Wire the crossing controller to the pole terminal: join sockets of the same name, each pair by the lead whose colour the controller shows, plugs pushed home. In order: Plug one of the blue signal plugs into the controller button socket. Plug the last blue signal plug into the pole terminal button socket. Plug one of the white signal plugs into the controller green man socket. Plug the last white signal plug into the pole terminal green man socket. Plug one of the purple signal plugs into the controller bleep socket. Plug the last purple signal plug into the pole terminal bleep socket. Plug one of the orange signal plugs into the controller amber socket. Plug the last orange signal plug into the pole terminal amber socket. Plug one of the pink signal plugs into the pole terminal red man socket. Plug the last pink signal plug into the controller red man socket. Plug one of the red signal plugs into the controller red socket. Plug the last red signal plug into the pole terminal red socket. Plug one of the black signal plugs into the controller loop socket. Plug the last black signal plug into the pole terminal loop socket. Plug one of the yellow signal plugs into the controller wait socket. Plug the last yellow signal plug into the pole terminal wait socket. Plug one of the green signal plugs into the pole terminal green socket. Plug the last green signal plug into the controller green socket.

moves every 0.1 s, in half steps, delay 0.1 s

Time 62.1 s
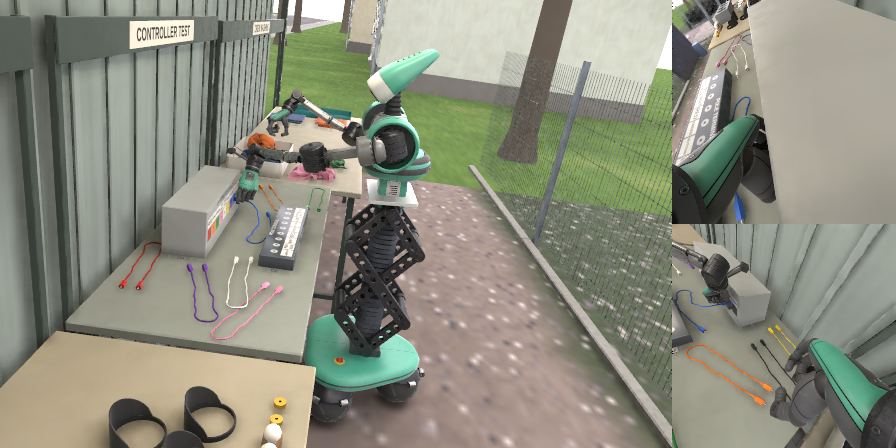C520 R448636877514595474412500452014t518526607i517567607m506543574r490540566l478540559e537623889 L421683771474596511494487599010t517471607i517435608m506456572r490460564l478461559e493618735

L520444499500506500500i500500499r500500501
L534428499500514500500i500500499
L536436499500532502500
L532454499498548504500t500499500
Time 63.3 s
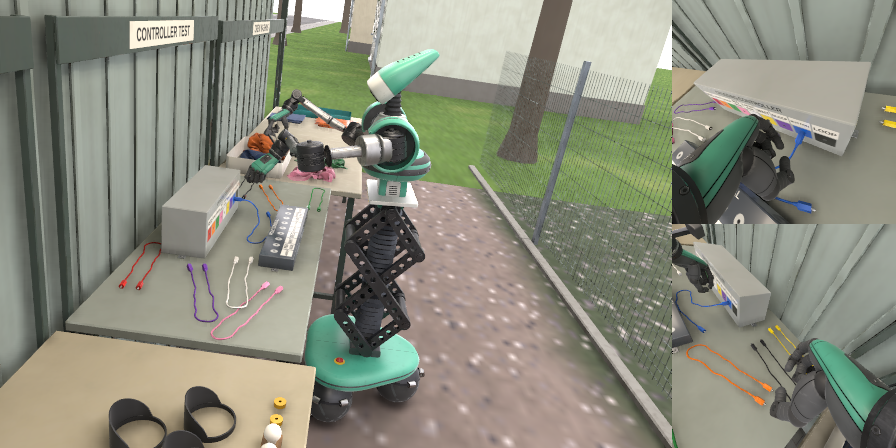C520 R448636877514595474412500452014t518526607i517567607m506543574r490540566l478540559e537624889 L438661774487595527574491567002t518464606i518436607m506456574r490460566l479461560e490608698

L524490509498556504500t500501499i500503499l500500499
L522494509500556504500t501493495i502510495m500500498r500499498l500500498
L522498511500558502500t500499500i500504500m500500501r500499500l501500500e517490458
L522500511498558502500i500503502m500500501e515488464
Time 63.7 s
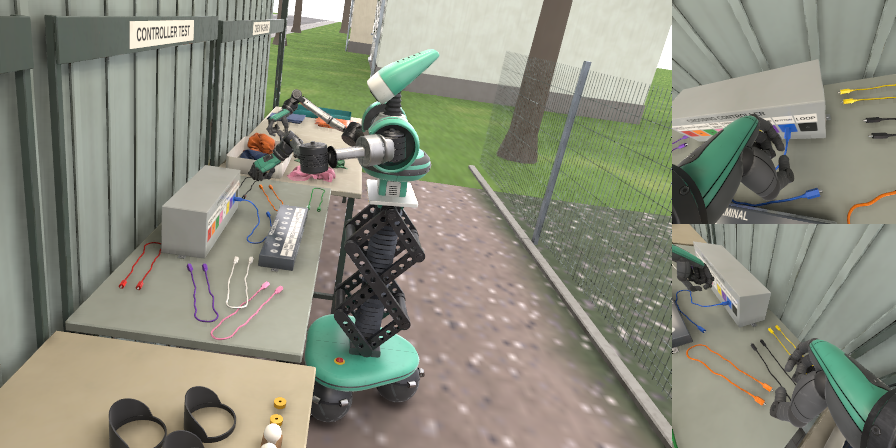C520 R448636877514595474412500452014t518526607i517567607m506543574r490540566l478540559e537624889 L443660776496596529595494532000t518460604i519442605m506456573r490460565l478461559e493606689

L522502511498558504500i500501503r500500501e515490466
L520506511500556504500t500500501i501504501e515498470
L520508511500556502500t500498500i501505500e513496474
L520512511498558502500t500496500i500505500e509494482
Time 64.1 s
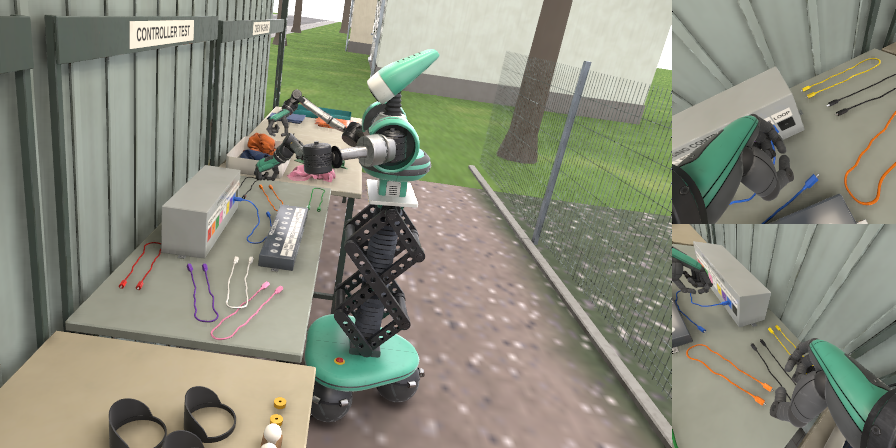C520 R448636877514595474412500452014t518526607i517567607m506543574r490540566l478540559e537624889 L448660779505596528600497491000t518462606i519444608m506457574r490459566l479461560e496604682

L518514511498558504500i500504500e508496486
L516516512500558502500t500497501e504496492
L518520511498558502500t501492495i502509494m500500498r500500499l500500499e500498500
L516522512498558502500t501495497i502507496m500500497r500500497l500500497e496500506
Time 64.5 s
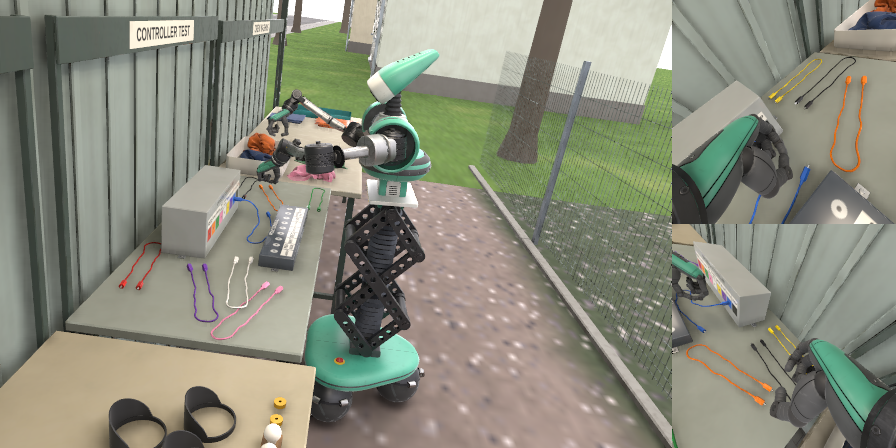C520 R448636877514595474412500452014t518526607i517567607m506543574r490540566l478540559e537624889 L452664781514596522587498451000t517459607i519447609m507457574r490459566l479461560e497603679

L514524512500558504500t500498498i500504498m500500497e494506512
L514528510500558504500i500503499m500500497r500500497l500500497e494512514
L512530510500558504500t500499499i499502499m500500497r500500497l500500498e493520520
L512536510500558502500i501502499m500500497l500499498
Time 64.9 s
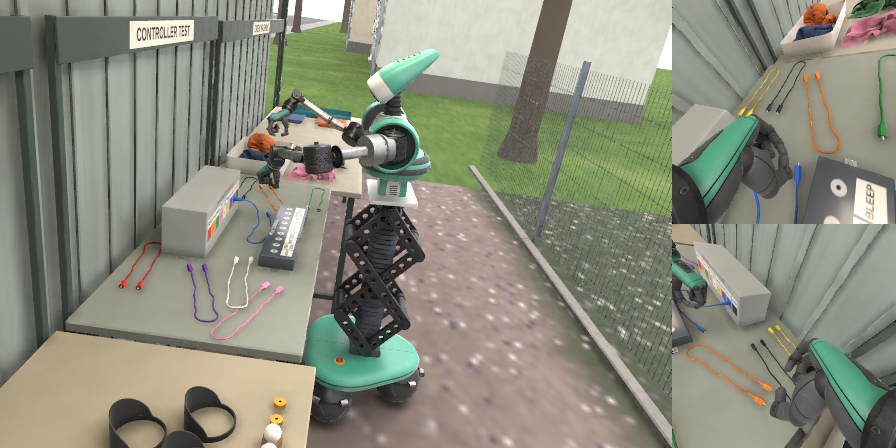C520 R448635877514595474412500452014t518526607i517567607m506543574r490540566l478540559e537623889 L455669783519597514561500421000t517459606i519448608m507456570r490460563l479460556e496604681

L510542508500558504500r500499498
L510550506498556504500
L508570504498540502500
L504586504500520502500
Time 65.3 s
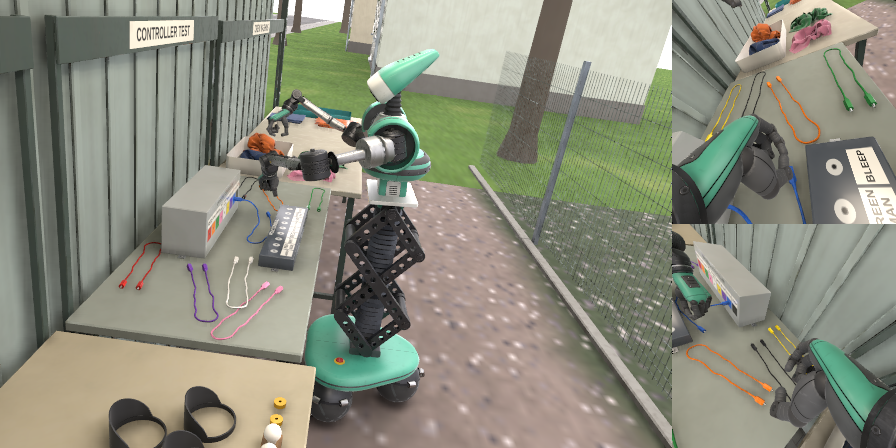C520 R448636877514595474412500452014t518526607i517567607m506543574r490540566l478540559e537623889 L457679784521598505526500403000t517460606i520448608m507456568r490459560l478459555e495612687

L502576502e505534520
L502548500i500501499
L500520498
L500508498500500500500
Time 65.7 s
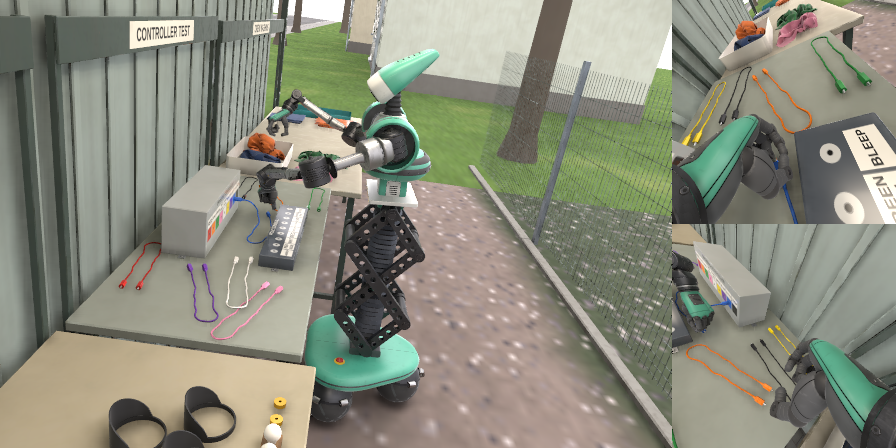C520 R448636877514595474412500452014t518526607i517567607m506543574r490540566l478540559e537623889 L457693784521598504521500402000t517460606i520448608m507456568r490459560l478459555e495620692

hold
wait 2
L500500500
L500502500
L500506500500500502500
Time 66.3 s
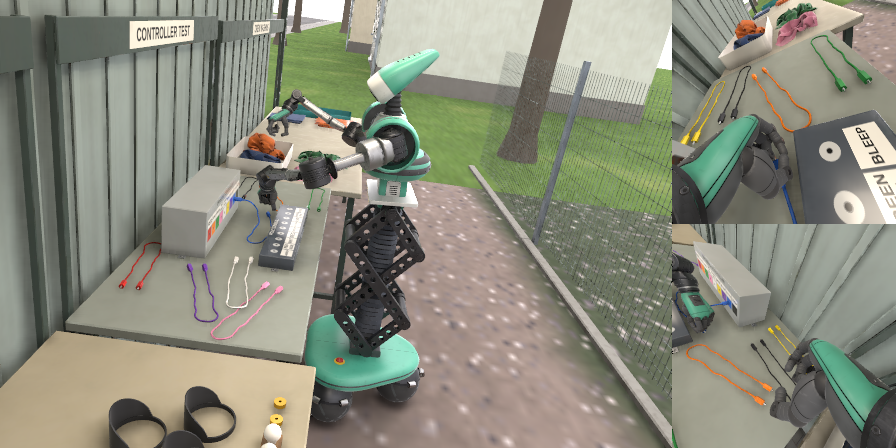C520 R448636877514595474412500452014t518526607i517567607m506543574r490540566l478540559e537623889 L457693784521598504521500402000t517460606i520448608m507456568r490459560l478459555e495620693

L498510500
L498512500
L498510500
L500510500502498502500
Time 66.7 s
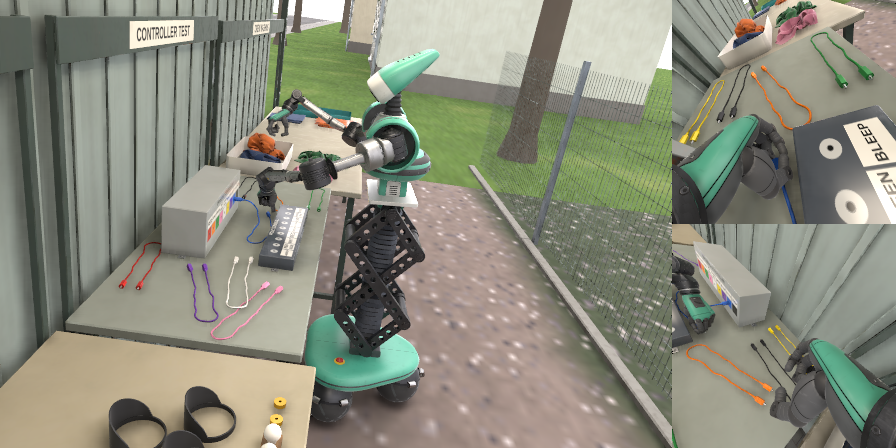C520 R448636877514595474412500452014t518526607i517567607m506543574r490540566l478540559e537623889 L457695784520598504521500402000t517460606i520448608m507456568r490459560l478459555e496621693

L500510500
L500510500
L500510500
L500510500
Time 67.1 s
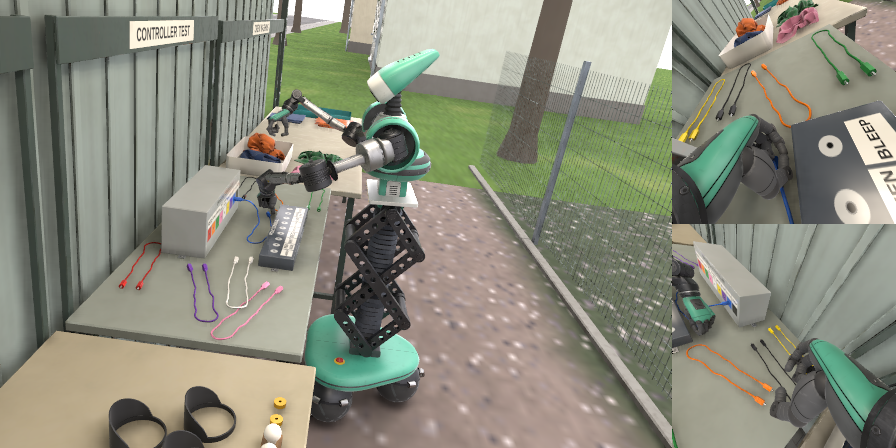C520 R448636877514595474412500452014t518526607i517567607m506543574r490540566l478540559e537623889 L457698784519598505522501402000t517460606i520448608m507456568r490459560l478459555e496623693

L500510500
L500510500i500502499
L502510500
L500510500
